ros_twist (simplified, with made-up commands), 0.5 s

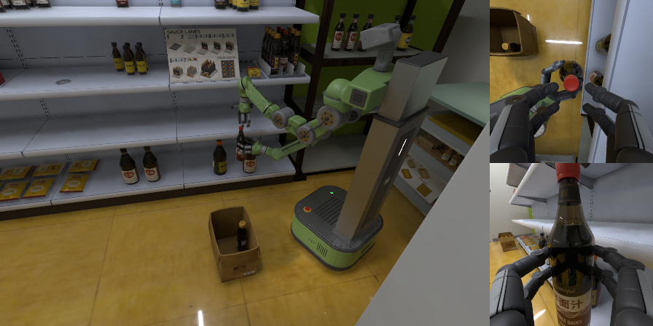R 644 277 546, 91 41 0, 41 -91 0, 57, tips 18 -36 146, 18 38 146, -18 38 146, -18 -35 146. L 642 263 689, 0 1 -100, 91 -41 0, 39, tips 19 28 147, 18 -27 146, -18 -27 146, -18 27 146. Base. Camera -497 1189 1489, 61 -51 -60, -62 -78 3

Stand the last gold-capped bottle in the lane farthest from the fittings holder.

right_twist: {linear: {x: -0.092, y: -0.051, z: 0.016}, angular: {x: 0.00, y: 0.00, z: -0.01}}
right_gripper: {position: 0.043}
right_thumb: {thumb_x: 0.000, thumb_y: 0.000, thumb_z: 0.000}
right_index: {index_x: 0.000, index_y: 0.000, index_z: 0.000}
right_middle: {middle_x: 0.000, middle_y: 0.000, middle_z: 0.000}
right_ring: {ring_x: 0.000, ring_y: 0.000, ring_z: 0.000}
left_twist: {linear: {x: -0.007, y: 0.004, z: 0.007}, angular: {x: 0.00, y: 0.00, z: 0.20}}
left_gripper: {position: 0.039}
left_thumb: {thumb_x: 0.000, thumb_y: 0.000, thumb_z: 0.000}
left_index: {index_x: 0.000, index_y: 0.000, index_z: 0.000}
left_middle: {middle_x: 0.000, middle_y: 0.000, middle_z: 0.000}
left_ring: {ring_x: 0.000, ring_y: 0.000, ring_z: 0.000}
cmd_vel: {linear: {x: 0.000, y: 0.000}, angular: {z: 0.000}}
